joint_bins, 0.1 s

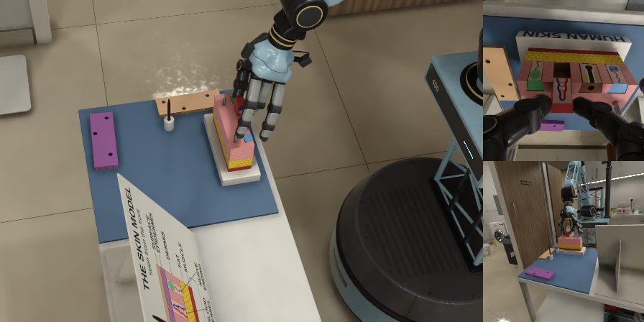R joints 26 14 25 122 -5 23 -90, 678 -21 978, 39 5 -92, -3 100 4, 21, tips 0 -25 175, 30 94 177, 0 19 178, -30 95 177. Torso joints 408. Camera 1026 1064 2237, -19 -58 -79, -97 22 7

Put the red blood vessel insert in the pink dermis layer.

130 129 129 129 129 126 126 11 128 128 128 128 128 128 128 128 128 128 128 128 128
